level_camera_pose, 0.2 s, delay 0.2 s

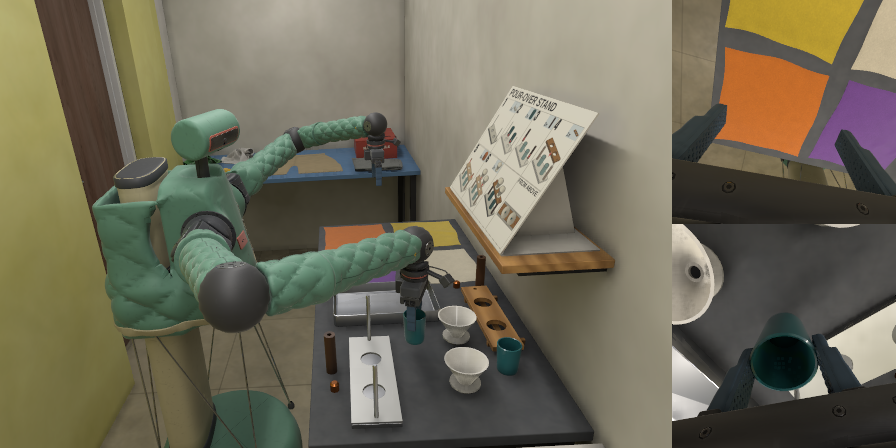R 161 695 1048, 0 100 0, -36 0 -93, 56. L 128 551 1813, 0 100 0, 6 0 -100, 110. Base. Camera 1626, -2 38 93, 100 6 0
R540674512500600500464500407056 L532638703500600500506500400110 B500500500

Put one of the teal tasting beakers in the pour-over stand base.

R525672508500600500464500407051
